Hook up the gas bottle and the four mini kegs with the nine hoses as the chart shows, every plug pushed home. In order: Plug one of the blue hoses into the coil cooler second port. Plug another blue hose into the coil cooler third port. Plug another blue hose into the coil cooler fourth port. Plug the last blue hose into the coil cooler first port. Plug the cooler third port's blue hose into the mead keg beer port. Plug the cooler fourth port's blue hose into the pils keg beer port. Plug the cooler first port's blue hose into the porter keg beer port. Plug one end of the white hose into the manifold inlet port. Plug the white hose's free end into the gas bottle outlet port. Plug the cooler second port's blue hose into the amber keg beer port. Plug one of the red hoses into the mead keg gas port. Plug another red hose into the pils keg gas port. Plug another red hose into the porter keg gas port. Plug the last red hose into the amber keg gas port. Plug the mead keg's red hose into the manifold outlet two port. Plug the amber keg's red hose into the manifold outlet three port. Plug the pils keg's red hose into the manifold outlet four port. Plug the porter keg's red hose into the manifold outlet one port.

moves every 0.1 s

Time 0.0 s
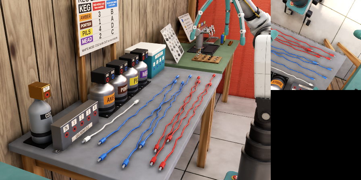C522 R572544491500600500451500413175t500404700i583548700m417548700e594497573

R501499500t500502500i498499500m502499500
Rt500508500i493496501m507496501
Rt500526505i476486506m524486506
Rt500531506i473484506m527484506
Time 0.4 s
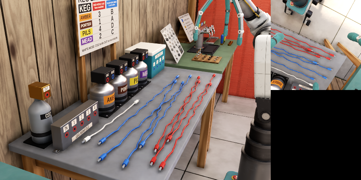C522 R572544491500600500451500413140t500424703i566538704m434538704e594497574

Rt500531504i473484504m527484504
Rt500532501i472484501m528484501
Rt500527499i476487499m524487499
Rt500521497i482490498m518490498
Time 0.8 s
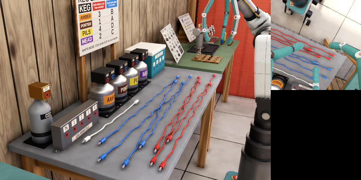C522 R572544491500600500451500413060t500464705i532518705m468518705e594497574

Rt500514496i488493496m512493496
Rt500511496i491495496m509495496
Rt500506497i493496496m507496496
hold
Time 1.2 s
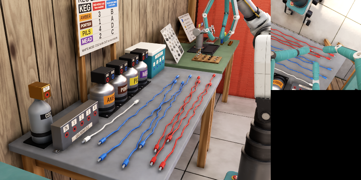C522 R572544491500600500451500413032t500478700i519511700m481511700e594497574

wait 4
R502499499
hold
R503499499
R502499499
hold
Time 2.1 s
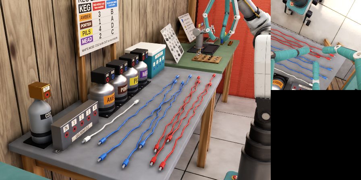C522 R572544491500600500451500413031t500478700i519511700m481511700e594497573

hold
B499499501
B495496505
B488489514
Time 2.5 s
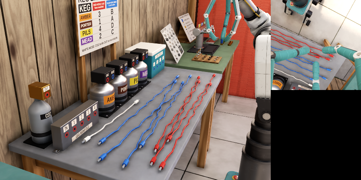C522 R574544490500600500452500413031t500478700i519511700m481511700e595497573

B480481524
B472474532
B465468539
B460463546
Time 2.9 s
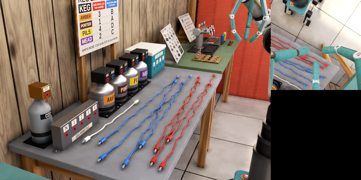C522 R597544486500600500461500408031t500478700i519511700m481511700e607497573

B457459551
B454457554
B452455556
B452455556
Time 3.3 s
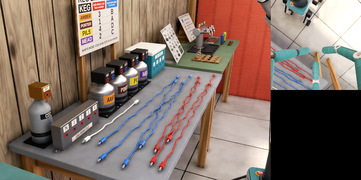C522 R633544486500600500477500403031t500478700i519511700m481511700e628497573

B454456555
B457459552
B460463547
B465468540
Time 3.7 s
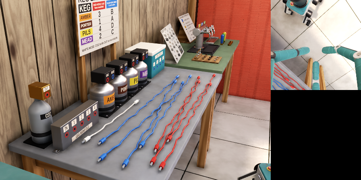C522 R666544491500600500492500400031t500478700i519511700m481511700e649497575

B472473533
B479480525
B486488516
B494495507
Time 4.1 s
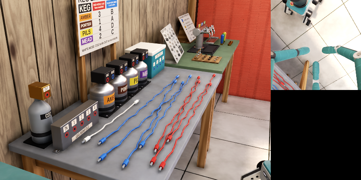C522 R680544496500600500499500400031t500478700i519511700m481511700e659497578

hold
hold
hold
hold
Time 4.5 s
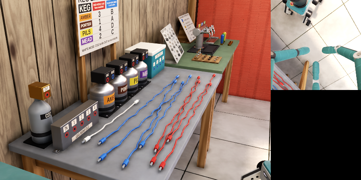C522 R680544494500600500499500400031t500478700i519511700m481511700e659498577

hold
hold
hold
hold
hold
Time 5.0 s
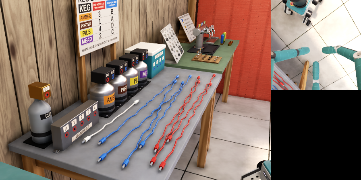C522 R680544495500600500499500400031t500478700i519511700m481511700e659497578

R500499501500501500500
R498499501500503500500
R495499502500506501500
R491499502499509501500
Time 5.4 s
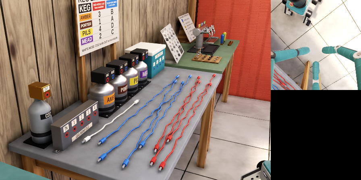C522 R678544495500600500495500400031t500478700i519511700m481511700e659497578

R487499503499512502500
R484499504499515502500e493502506
R480499505499519502500e491503507
R477499505499522502500e490504508
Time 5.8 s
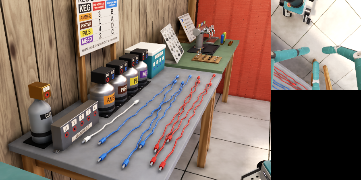C522 R672544496498600499477499403031t500478700i519511700m481511700e657497580

R473499506499525502500e490503510
R470499508499527503500e490502511
R467499510498530503500e489502513
R464500512498533503500e488502515
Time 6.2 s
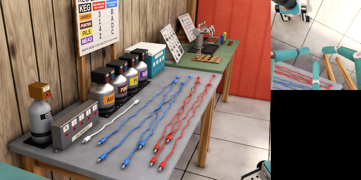C522 R662544499495600499448496415031t500478700i519511700m481511700e654498584

R461501513497536504500e487503516
R458501515497539504500e487503517
R456502517497541504500e486504518
R453503519497544504500e486505519
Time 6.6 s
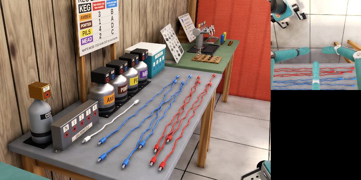C522 R647544504490600499417491446031t500478700i519511700m481511700e650499589

R451504522496546504500e485506520
R449506524496548504500e485506521
R448507527495550504500e484507522
R447508530495552505500e484508523
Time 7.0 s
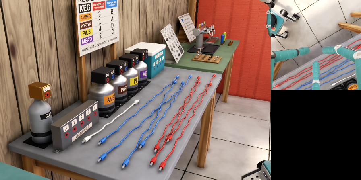C522 R630547512486599501401486498031t500478700i519511700m481511700e645501596

R446509533495554506500e484509524
R445511536495555506500e485509524
R445513539495556506500e485510525
R445515541495557507500e485512526
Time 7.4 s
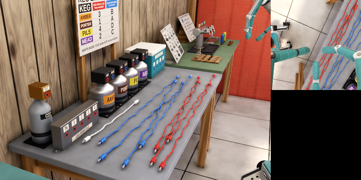C522 R611551525482598505420482557031t500478700i519511700m481511700e640504604

R446516544494558507500e485512526
R447518547494559508500e486512527
R449519550494560509500e486514528
R450521553495560510500e487514527
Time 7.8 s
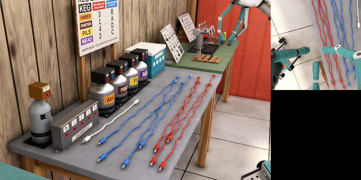C522 R593557541479597512475483595031t500478700i519511700m481511700e635507613

R452523555496560510500e487517527
R455524557496559511500e488516527
R457526559496559512500e489517528
R460527560497559513500e490517526
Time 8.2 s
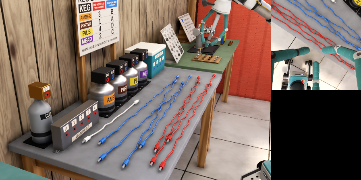C522 R577565561479595522542489590031t500478700i519511700m481511700e631512623

R463528561497558514500e491518527
R467528562498557515500e492517526
R470529563498556515500e493518528
R473529563499555516500e493518525
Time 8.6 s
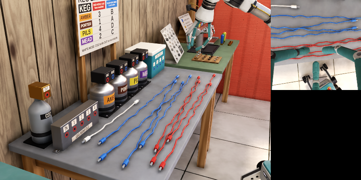C522 R566574582482593532589502546031t500478700i519511700m481511700e629518632

R476529563500553517500e493519524
R480530563501551517500
R483529562502549517500
R487529561503547517500
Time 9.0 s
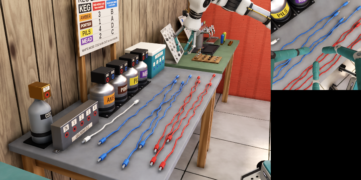C522 R559584604486590542598520490031t500478700i519511700m481511700e627523641

R489527559503546518500
R492526557504544518500
R495526555504541518500
R496524553505538517500
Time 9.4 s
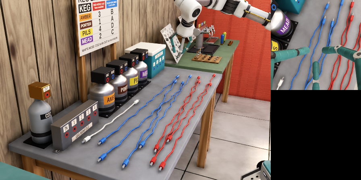C522 R557593624492585551576539447031t500478700i519511700m481511700e627528648

R498523550505536517500
R500522547506533516500
R502520545506531515500
R503518541506528515500
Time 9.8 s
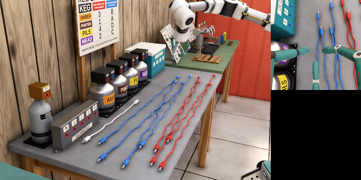C522 R556601640498581558543553427031t500478700i519511700m481511700e627532654

R504517538506526514500
R505515534506523513500
R505513531505521512500
R505511528505518510500
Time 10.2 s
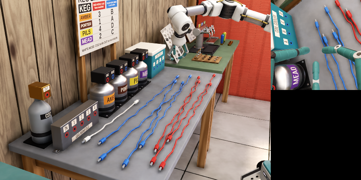C522 R558606653502577563515562423031t500478700i519511700m481511700e628536658

R505510524504516509500
R504508520504513508500
R504506516503510507500
R504504511503508505500
